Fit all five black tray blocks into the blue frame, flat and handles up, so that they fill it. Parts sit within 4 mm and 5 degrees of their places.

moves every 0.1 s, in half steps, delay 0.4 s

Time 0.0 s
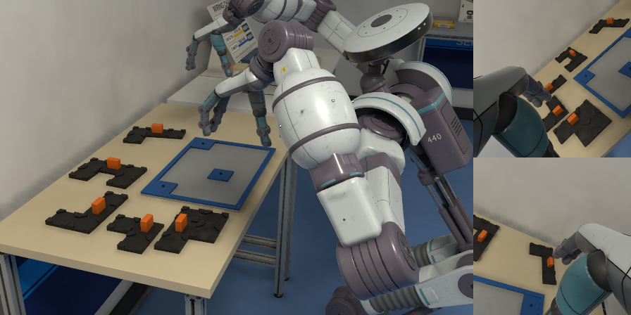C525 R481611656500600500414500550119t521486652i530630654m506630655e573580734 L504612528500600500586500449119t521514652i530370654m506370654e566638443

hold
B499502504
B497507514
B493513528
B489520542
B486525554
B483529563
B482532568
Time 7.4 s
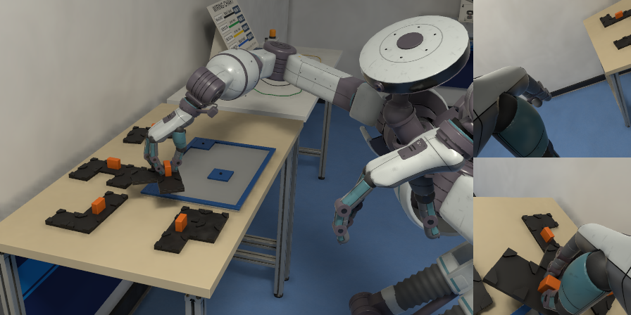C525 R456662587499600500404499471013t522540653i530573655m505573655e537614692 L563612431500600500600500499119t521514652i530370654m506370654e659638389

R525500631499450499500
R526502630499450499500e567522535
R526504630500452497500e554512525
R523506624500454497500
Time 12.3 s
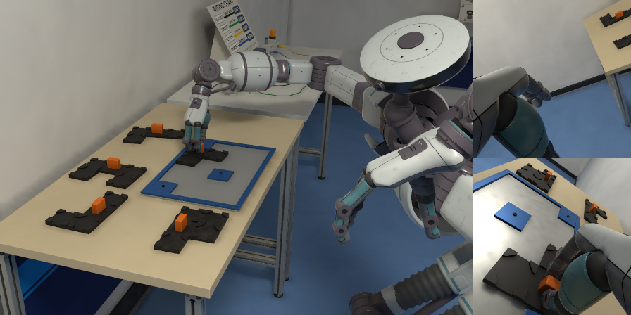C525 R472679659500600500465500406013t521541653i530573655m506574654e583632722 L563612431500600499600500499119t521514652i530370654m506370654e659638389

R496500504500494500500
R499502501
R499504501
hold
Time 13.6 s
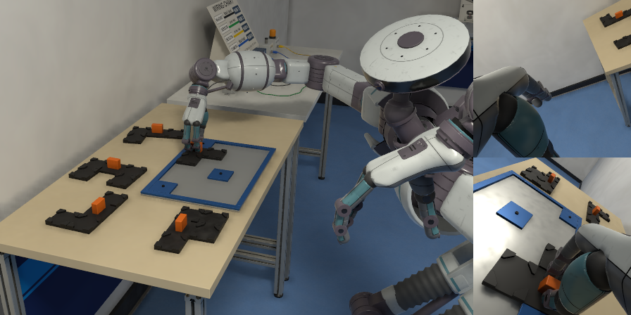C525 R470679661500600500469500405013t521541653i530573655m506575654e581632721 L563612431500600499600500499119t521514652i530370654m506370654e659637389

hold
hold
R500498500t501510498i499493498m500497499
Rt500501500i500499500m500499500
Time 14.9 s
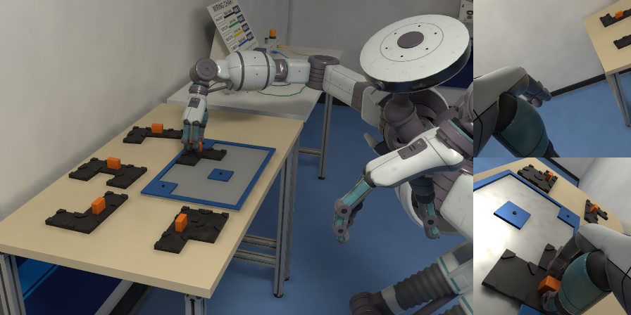C525 R470679661500600500467500405018t521538653i530575655m505577654e581632721 L563612431500600499600500499119t521514652i530370654m506370654e659637389

R418438458e414478462
R396464448e396476448
R387486444t500501500
R385498443i500499500
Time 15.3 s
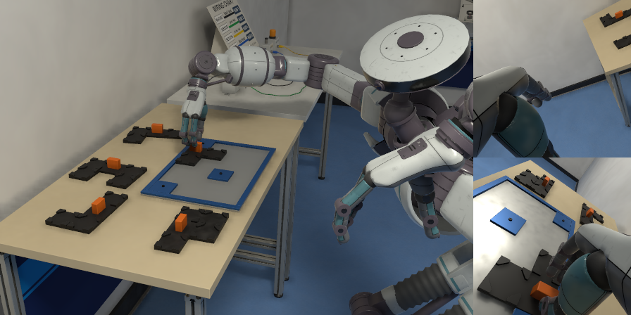C525 R469671660500600499467500406037t521529653i530586654m505587654e579630720 L563612431500600499600500499119t521514652i530370654m506370654e659637389

R387504444503502503500e395494424
R385504443e399490417
R385508443e402494409
R388520445e405502400
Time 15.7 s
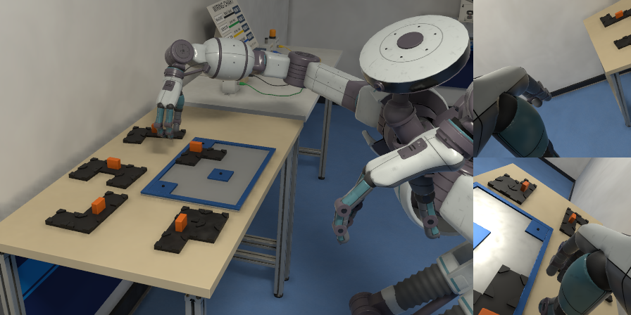C525 R448662650501600499467499406038t521529653i530587654m505587654e558626710 L563612431500600499600500499119t521514652i530370654m506370654e659637389

R405530454e422504409
R433540468
R465538485
R486522497
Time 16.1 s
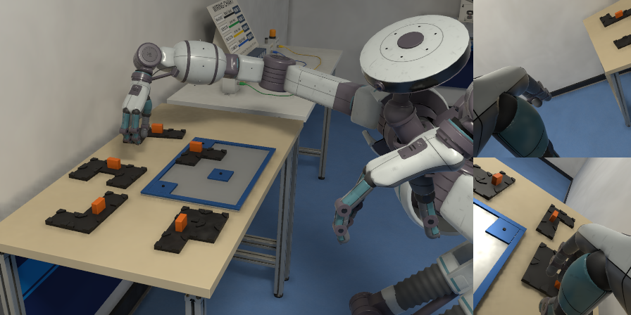C525 R424662637501600499466500406037t521529653i530586654m505587654e535625691 L563612431500600499600500499119t521514652i530370654m506370654e659638389

hold
R500500500
hold
hold
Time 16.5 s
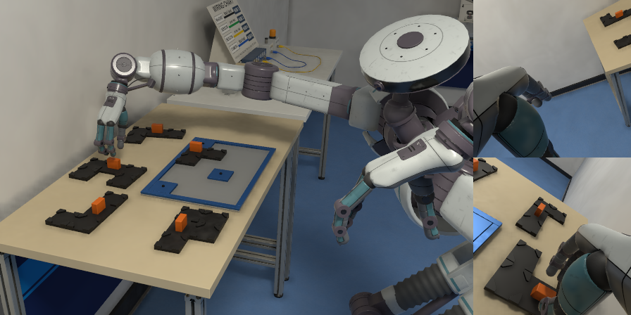C525 R409669629501600500466500406037t521529653i530586654m505587654e522627676 L563612430500600499600500499119t521514652i530370654m506370654e659637389

R499510499t500502500m500499500
R497520494t500506500i500496500m500495500
R499528493
R499530496t500505500i500496500m500495500
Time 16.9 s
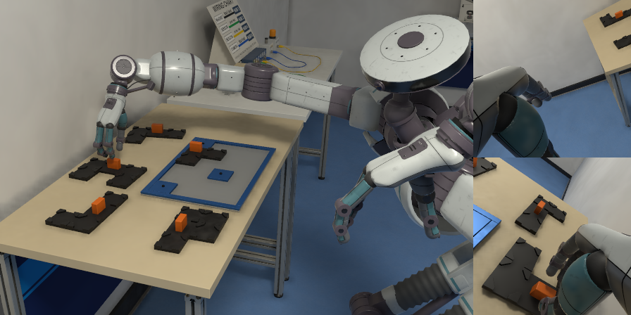C525 R408670630500600500466500406037t521529653i530586654m505587654e522628676 L563612431500600499600500499119t521514652i530370654m506370654e659637389

R499528499t500504500i500496500m500495500
R500524500t500504500i500496500m500495500
R500518500t500504500i500496500m500495500
R500514500t500505500i500496500m500495500
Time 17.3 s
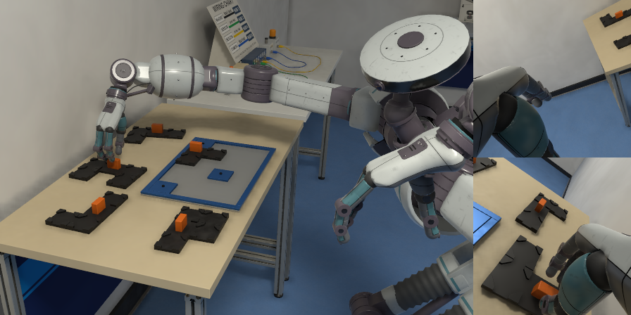C525 R408674629500600500466500406029t521534653i530583654m505583654e522629675 L563612431500600499600500499119t521514652i530370654m506370654e659637389

R500508500t500505500i500496500m500495500
R500506500t500500499i500495500m501500500
R500508500t500499499i500495500
Rt500506498i500498499m500497499
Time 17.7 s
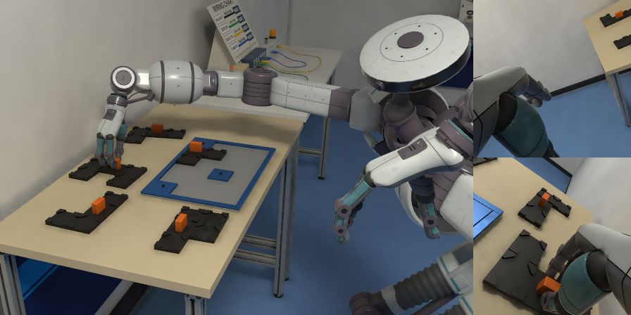C525 R408679629500600500466500406019t521539653i530579654m505577654e522632675 L563612431500600499600500499119t521514652i530370654m506370654e659637389

Rt501514497i499495498m500494498
Rt502520495i499492497m500493498
R500502500t502520494i499490496m500493497
Rt502518494
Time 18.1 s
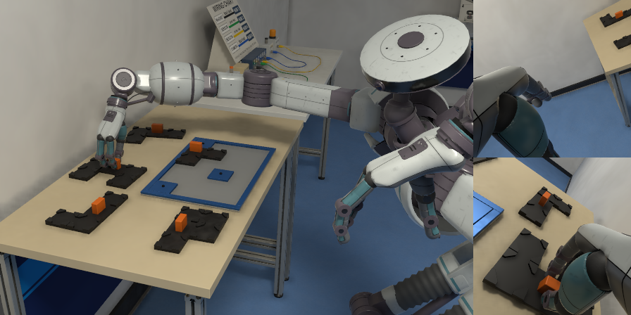C525 R408680628500600500466500406016t521539653i530575655m506576655e522633675 L563612431500600499600500499119t521514652i530370654m506370654e659637389

R500498500e503492503
R500480500e501482501
R506456500
R527426501
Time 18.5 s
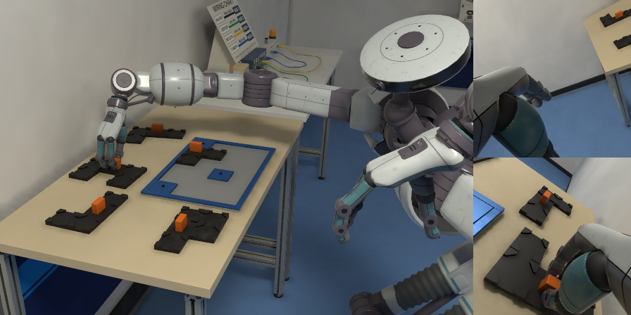C525 R408681629500600500466500406013t521542653i529575654m505575655e522633676 L563612431500600499600500499119t521514652i530370654m506370654e659637389

R555412504
R588426508e561470577
R612452509499498499500e580482590
R625480511e591496593
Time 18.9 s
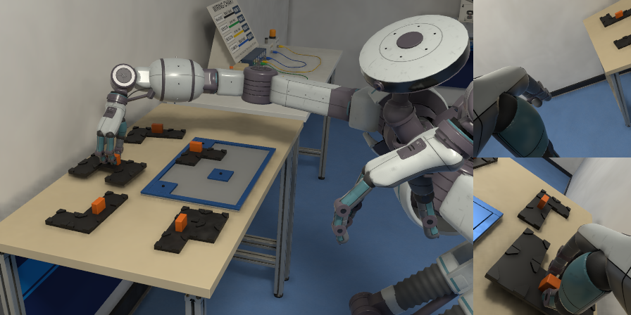C525 R408677629500600500466500406013t522543653i529576654m505575655e523630676 L563612431500600499600500499119t521514652i530370654m506370654e659638389

R629492509499496499500t501516495i500488496m501492497e597504587
R632500509e598510580
R630500508497498497500e597510570
R629500509497498497500e598506563
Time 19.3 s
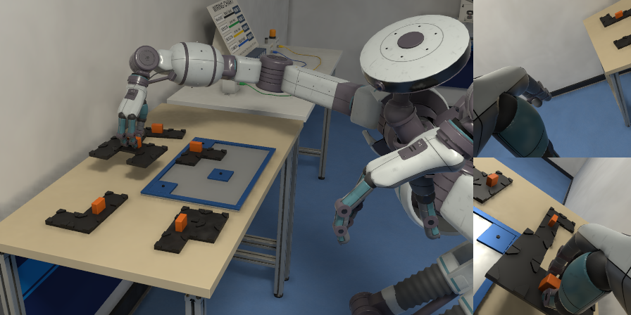C525 R428662630499600501466501406013t522543653i529576654m505575655e535625691 L563612431500600500600500499119t521514652i530370654m506370654e659638389

R629498509497496497500e601502557
R632502509e599506550
R627504508497498497500e604508546
R616512508
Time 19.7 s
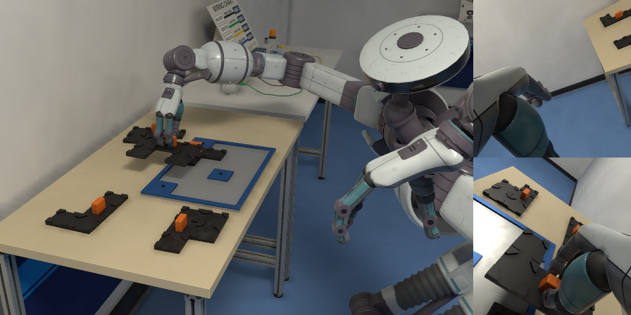C525 R453662632499600501467501405013t522543653i529576654m506575655e556626709 L563612431500600500600500499119t521514652i530370654m506370654e659638389

R602524508499498496500
R575538507
R550544504499498499500
R527542501499498499500
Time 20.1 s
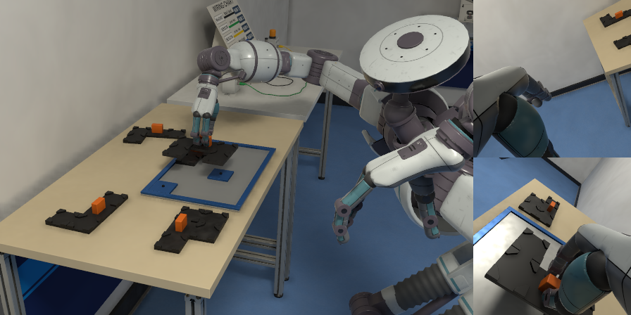C525 R483662634498600501469500405013t522543653i529576654m506575655e578627720 L563612431500600500600500499119t521514652i530370654m506370654e659638389

R513534501t500516495
R503518500
hold
hold
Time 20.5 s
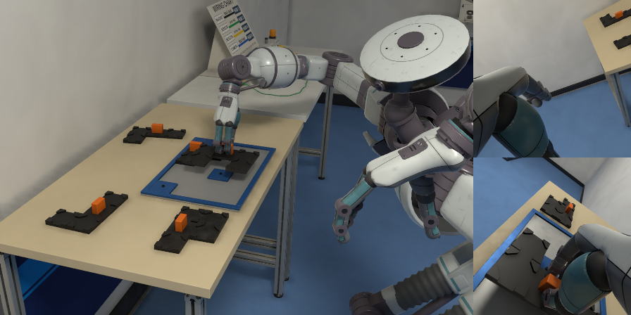C525 R498670635499600501470500405013t522543653i529576654m506575655e593629725 L563612431500600500600500499119t521514652i530370654m506370654e659638389

hold
R500500500499498501500
R497504500494494506500
R496508501494492506500
R499510501
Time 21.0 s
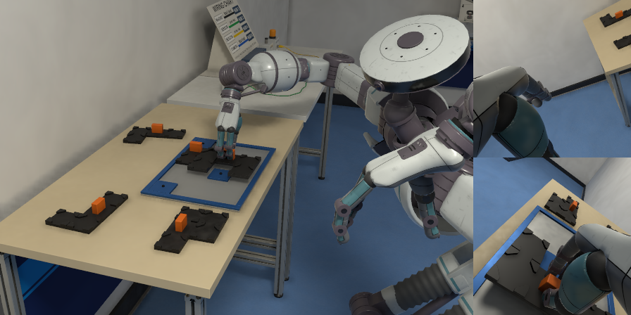C525 R498674636500600500470500404013t521543653i529576654m506575655e595630725 L563612431500600499600500499119t521514652i530370654m506370654e659638389

R500510500
R500510500
R500510500
R500510500499500501500
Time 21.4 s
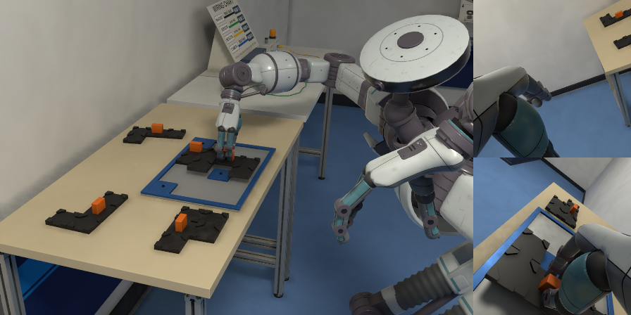C525 R498675635497600498474497404013t521543653i529576654m506575655e596631725 L563612431500600499600500499119t521514652i530370654m506370654e659638389

R500510500t499516496m501491496
R503508500
R503506500
hold
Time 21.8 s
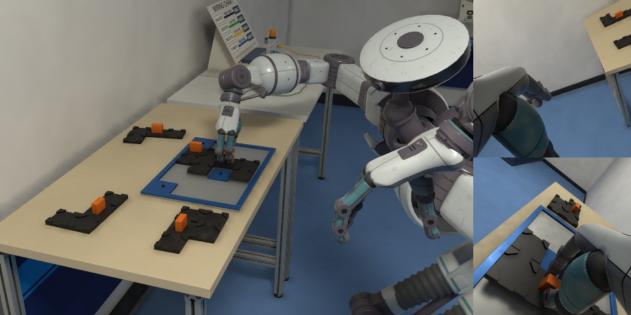C525 R498677635497600497475497403013t521543653i529576654m506575655e596631725 L563612431500600499600500499119t521514652i530370654m506370654e659638389

R500502500
hold
hold
hold
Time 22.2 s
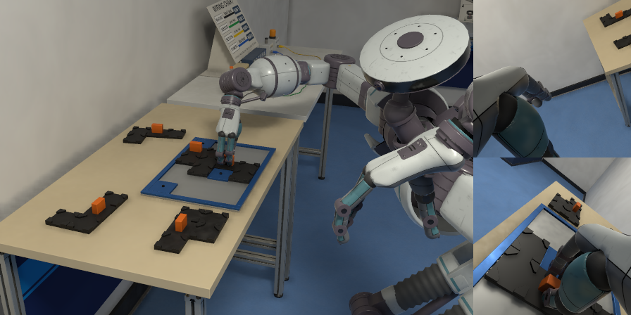C525 R498679635497600497474496403013t521542653i529575654m506575655e596632725 L563612431500600499600500499119t521514652i530370654m506370654e659638389

Rt500508498i500494499m500495498
Rt501500500i500499500m500499500
Rt500499500i500501500m500501500
hold
Rt500499500i500501500m500501500
Rm500501500
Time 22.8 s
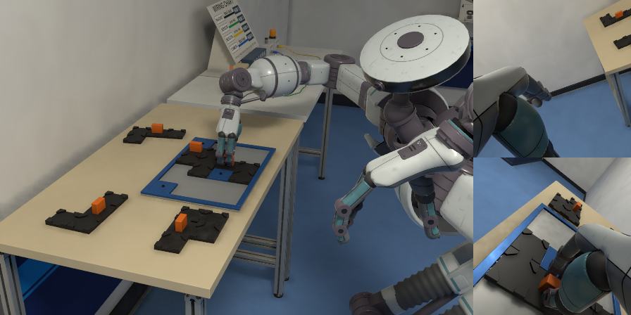C525 R498679635497600497475496403015t521541654i529576655m506576655e596632725 L563612431500600499600500499119t521514652i530370654m506370654e659638389

Rt500495499i500505499m500505499
R500486500t500490499i500509499m500508499
R497458497500502500500t500489500i500510500m500509500
R483434486501510499500t500493500m500506500
R455424463501524499500i500502501e448478488
R428436440501538499500i500499500e425474479
R409462424501548499500e406480469
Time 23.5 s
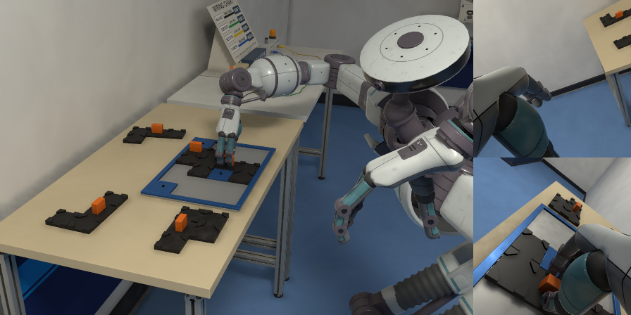C525 R498679635497600497475496403022t521538653i529580654m506580655e596632725 L563612431500600499600500499119t521514652i530370654m506370654e659638389

R402486417501552499500e398482461
R399496417500554500500e398480455
R398498416499554501500e394478445
R399502414501554501500e389480436
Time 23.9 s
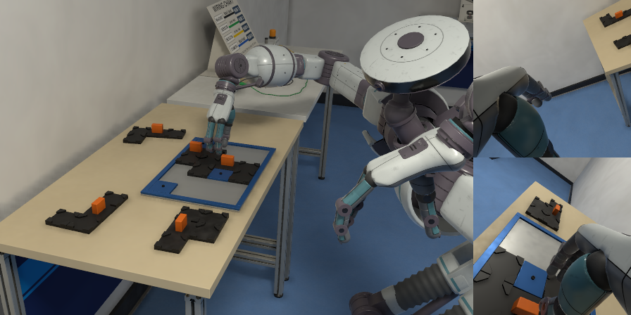C525 R489664629497600498459497409038t521529653i529588655m506587655e586628723 L563612431500600499600500499119t521514652i530370654m506370654e659638389

R398502416501556501500e391474426
R396500414501556501500e391472417 Le504498499
R399502414501554501500e391478406
R399508414501554501500e395482396 Le496506499
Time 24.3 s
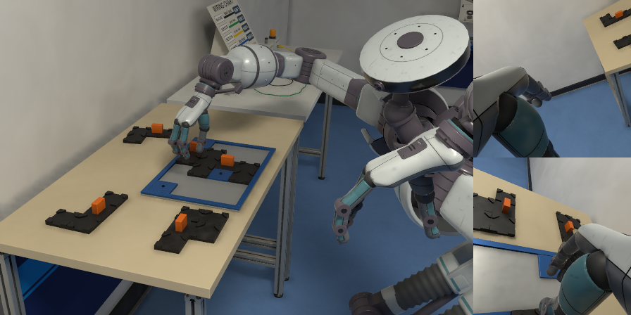C525 R468662611500600499427499432038t521529653i529587654m506587655e564623713 L563612431500600499600500499119t521514652i530370654m506370654e659638389

R395500416501556504500e400476385
R398498416501556504500e405474372
R402512417503554503500e410488363
R402518417503552503500e420498359
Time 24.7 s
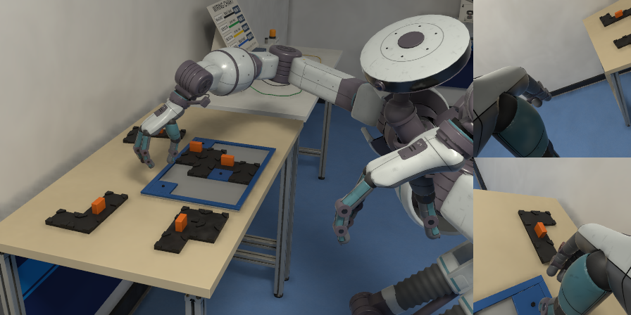C525 R446662593502600500406501467038t521529653i529587654m506587655e540618695 L563612431500600499600500499119t521514652i530370654m506370654e658638388

R413532428503546503500e436504369
R439542451501532504500
R467538473501518504500
R490522493
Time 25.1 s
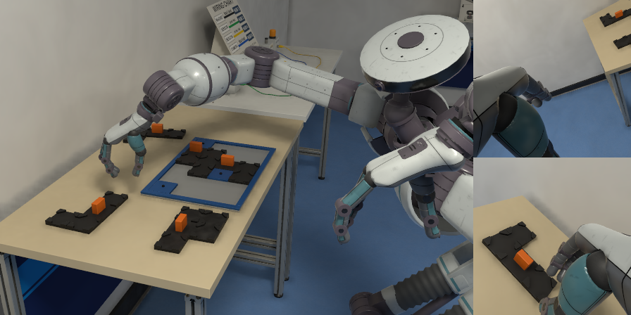C525 R425662575501600499400501507038t521529653i529587654m506587655e519614668 L563612431500600499600500499119t521514652i530370654m506370654e659637389

R499506499
hold
R500504500500500500500
R500506497t500503500i500498500m500497500
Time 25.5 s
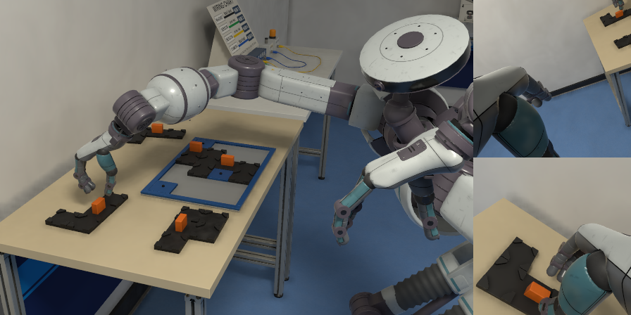C525 R411670564501600500405501531038t521529653i529587654m506587655e509616647 L563612430500600499600500499119t521514652i530370654m506370654e659637389

R500514494t500504500i500496500m500495500
R500522492t500504500i500496500
R499530493500502500500t500504500i500496500m500495500
R499530496t500503500i500496500m500495500
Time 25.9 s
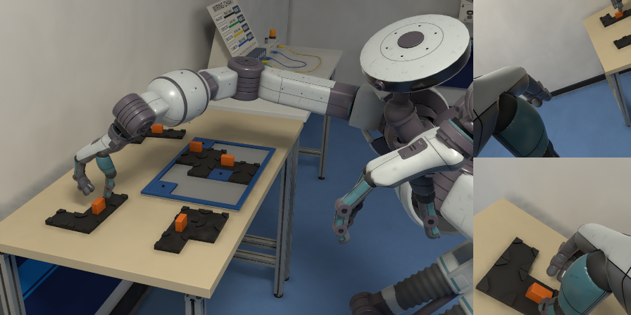C525 R411670564500600500405500532038t521529653i529587654m506587655e509616647 L563612431500600499600500499119t521514652i530370654m506370654e659637389

R499528499t500503500i500496500m500495500e499508499
R500522500t500503500i500496500m500495500
R501516501t500504500i500496500m500495500
R500510500t500504500i500496500m500495500
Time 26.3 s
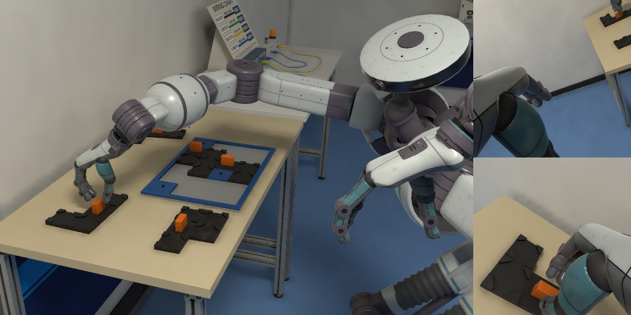C525 R411675562500600500405500533029t521534653i529582654m506582655e508619646 L563612431500600499600500499119t521514652i530370654m506370654e659637389

R500508500t500504500i500495500m499500500
R500508500t500499500i500495500
Rt500501500i501500500m500499499
R500506500t500507499i500497499m500496499
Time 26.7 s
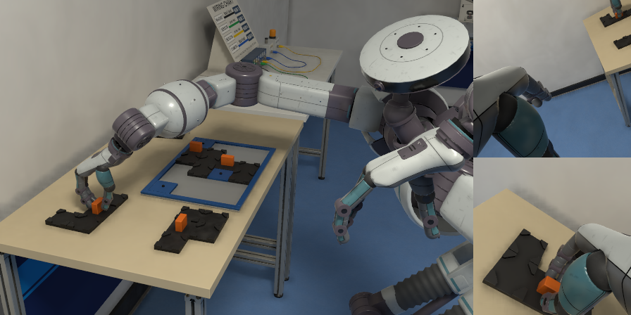C525 R411679562500600500406500533019t522537653i529577654m506576655e508621646 L563612431500600499600500499119t521514652i530370654m506370654e659638389

Rt501514496i500493497m501494498
Rt502518494i499490496m500493498
R500502500
Rt502517495i500490497m500493498
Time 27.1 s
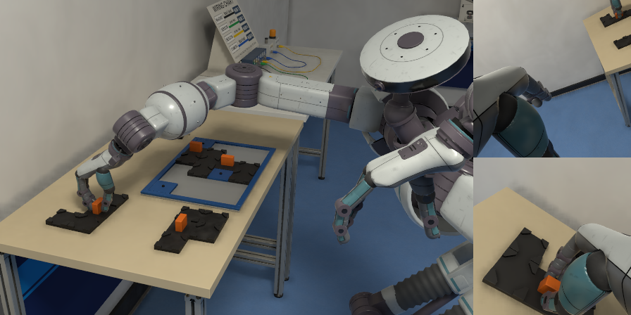C525 R410681562500600500406500533017t521538653i529574655m505576655e508621646 L563612431500600499600500499119t521514652i530370654m506370654e659638389

R500490500
R501470501
R513442510500508500500e504466504
R533418527500524500500e510450513
R554414542500538500500e514452523
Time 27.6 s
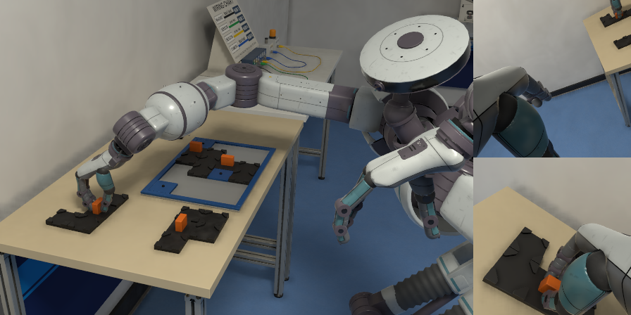C525 R411681562500600500406500533013t521540653i530573654m505573655e508621646 L563612431500600499600500499119t521514652i530370654m506370654e659638389

R571440553500550500500e517466531
R578470560501558499500e516476530
R578488563501560499500e514482528
R581496563501560496500e519462524
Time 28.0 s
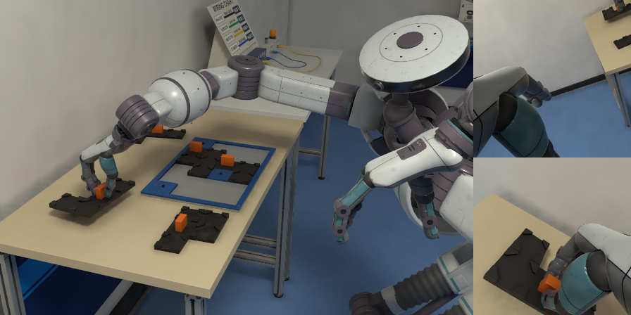C525 R415668566500600500410500544013t522540653i530574655m506573655e509615647 L563612431500600500600500499119t521514652i530370654m506370654e659637389

R581498563501560496500e526436522
R581494563503560497500e530422518
R582496565503560497500e533416513
R581498563501560496500e537418514
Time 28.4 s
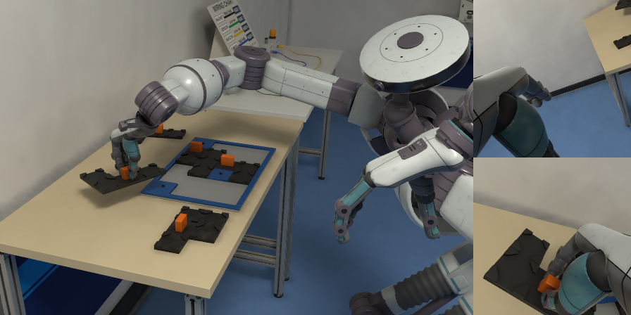C525 R432662579499600499435500576013t522540653i530574655m506573655e513610655 L563612431500600500600500499119t521514652i530370654m506370654e659638389

R581500566501560496500e533446521
R578506563501558496500e533456524
R572514558501554496500e527474527
R564524549501546496500e519498530
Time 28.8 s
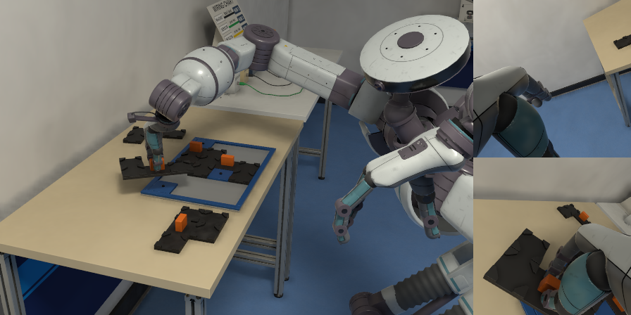C525 R449662592498600499474500596013t522541653i530574655m506573655e520595660 L563612431500600500600500499119t521514652i530370654m506370654e659637389

R550540538501536496500e509516525
R533544527500526497500
R517542514
R506528506501504499500
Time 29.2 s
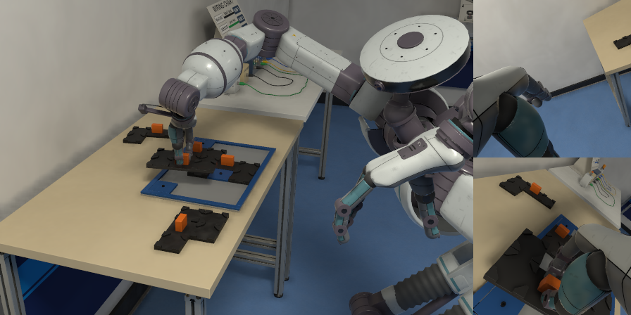C525 R463664604499600499510501600013t522541653i530574655m506573655e527586666 L563612431500600500600500499119t521514652i530370654m506370654e659638389

R501512501501502499500
hold
Rt500516495i499489496m501493497
hold
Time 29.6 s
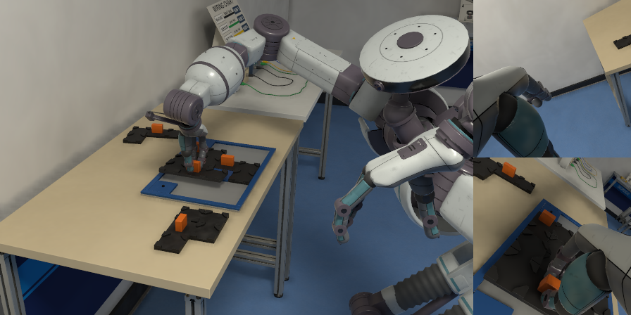C525 R471673610500600499529501596013t522541653i530574655m506573655e528590671 L563612431500600499600500499119t521514652i530370654m506370654e659638389

R499500499
R497500494503496500500
R497502492506494500500
R497502489508494500500
R497504492
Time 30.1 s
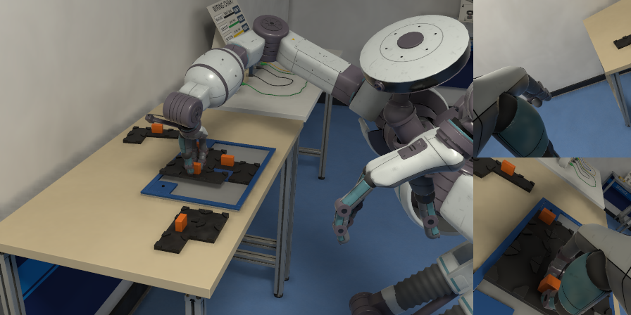C525 R471674610500600500529500596013t522540653i529574654m506573655e528591671 L563612431500600499600500499119t521514652i530370654m506370654e659638389

R499506496503498500500
R500510500
R501510501
R500510500
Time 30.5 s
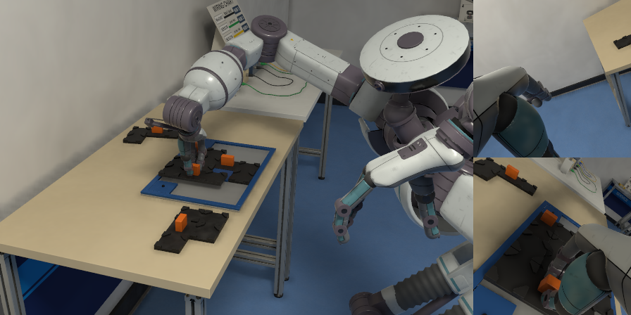C525 R471675608500600504526496597013t522540653i529574654m506573655e526590668 L563612431500600499600500499119t521514652i530370654m506370654e659638389

R500510500
R500510500
R501508501
R500506503
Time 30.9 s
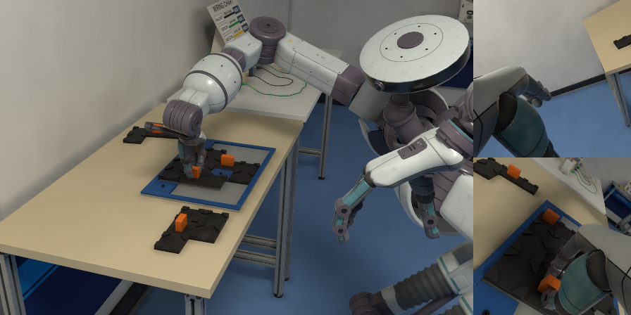C525 R471677608500600505525495597013t522540653i529574654m506573655e525591667 L563612431500600499600500499119t521514652i530370654m506370654e659638389

R499504501
R500502500
hold
hold
